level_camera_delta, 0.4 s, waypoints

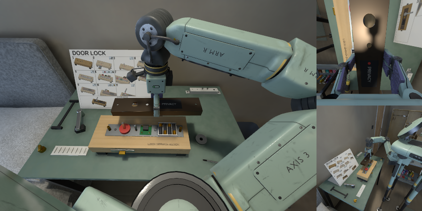R -5 340 309, 0 100 1, 0 -1 100, 65. Base. Head 22 48. Camera 534, 0 74 67, 100 0 0

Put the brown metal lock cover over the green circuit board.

R451519459499505501490 B500500500 E499500
